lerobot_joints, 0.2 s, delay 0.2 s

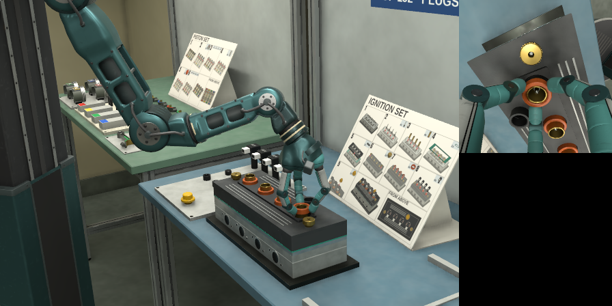R joints -19 18 90 -16 -71 -158, 528 122 133, 0 -1 -100, -100 6 0, 33, tips 0 -23 152, 22 13 152, -22 13 151. Torso joints 845. Base. Camera 910 -1139 715, -38 87 -33, 92 38 -6
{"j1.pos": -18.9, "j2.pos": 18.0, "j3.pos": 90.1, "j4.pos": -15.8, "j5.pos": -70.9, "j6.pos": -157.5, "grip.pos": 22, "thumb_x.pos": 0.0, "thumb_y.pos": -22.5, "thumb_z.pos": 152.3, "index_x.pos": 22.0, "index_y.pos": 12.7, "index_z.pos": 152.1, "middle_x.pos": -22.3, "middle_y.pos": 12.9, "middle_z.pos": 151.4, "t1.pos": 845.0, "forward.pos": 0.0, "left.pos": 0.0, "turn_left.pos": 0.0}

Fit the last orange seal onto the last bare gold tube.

{"j1.pos": -18.9, "j2.pos": 17.7, "j3.pos": 88.6, "j4.pos": -15.9, "j5.pos": -69.1, "j6.pos": -157.0, "grip.pos": 12, "thumb_x.pos": 0.0, "thumb_y.pos": -12.0, "thumb_z.pos": 148.1, "index_x.pos": 7.9, "index_y.pos": 3.6, "index_z.pos": 146.0, "middle_x.pos": -9.1, "middle_y.pos": 6.8, "middle_z.pos": 146.2, "t1.pos": 845.0, "forward.pos": 0.2, "left.pos": 0.0, "turn_left.pos": 0.0}
